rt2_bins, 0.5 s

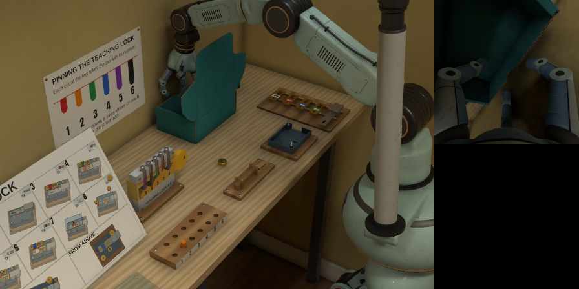R 678 -25 87, 13 1 -99, 99 2 13, 74, tips 0 -45 146, 39 23 146, -39 23 147. Base. Camera -421 1337 1101, 47 -67 -57, -82 -58 0

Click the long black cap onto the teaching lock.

0 122 127 114 128 128 128 121 128 128 128 128 128 128 128 128 128 128 128 128
